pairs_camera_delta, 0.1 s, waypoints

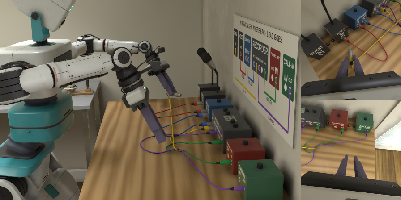R 31 106 1224, 46 86 23, -3 28 -96, 23. L 106 -37 2021, 50 86 -12, -59 24 -77, 19. Base. Camera 598, -4 -96 -27

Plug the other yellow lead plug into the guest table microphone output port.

R: position x=+0 y=+0 z=+0 rotation rx=+0.1 ry=+0.1 rz=+0.0 | L: position x=+9 y=-11 z=+28 rotation rx=-0.1 ry=-10.9 rz=-3.6 grip=-19 | base forward=+0 left=+0 turn_left=+0.0
